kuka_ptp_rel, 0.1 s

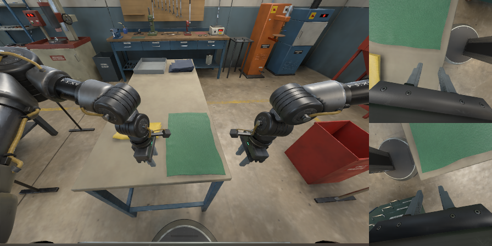R joints 114 41 -118 137 -62 3 92, 391 -236 936, 2 12 -99, 100 0 2, 40. L joints 105 24 -104 133 -69 2 108, 389 128 936, 1 -12 -99, -100 0 -1, 40. Torso joints 706. Base. Head 0 45. Camera 131 1 1404, 71 0 -71, 0 -100 0

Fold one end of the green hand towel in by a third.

R: PTP_REL {A1 -1.54, A2 -2.76, A3 0.26, A4 0.28, A5 0.09, A6 -2.27, A7 2.45}
L: PTP_REL {A1 -1.07, A2 -3.08, A3 -0.30, A4 -0.62, A5 -0.34, A6 -1.77, A7 2.42}
